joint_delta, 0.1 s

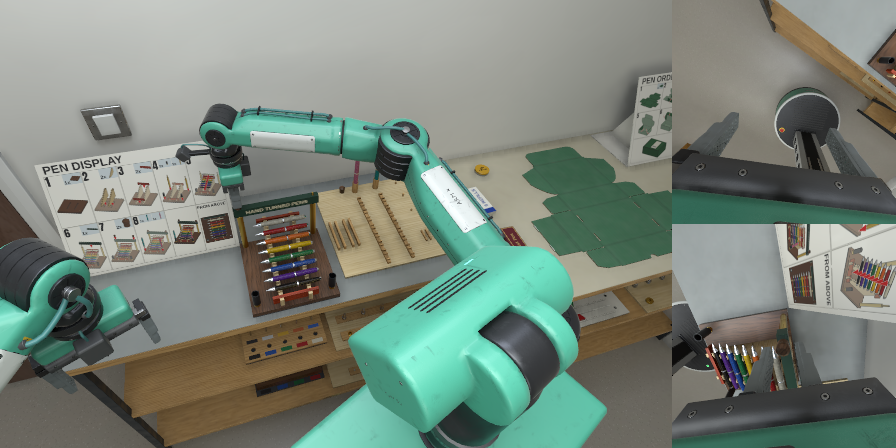R joints 101 14 -98 61 102 -91 -21, 728 -69 204, 0 0 -100, 93 -37 0, 28. L joints 121 62 -90 122 -63 105 -116, 426 284 330, 0 0 -100, 0 -100 0, 110. Torso joints 590. Camera 45 201 915, 50 -44 -75, -63 -78 4

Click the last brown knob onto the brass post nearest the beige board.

R506528487500494469470504 L499499500500500499501500
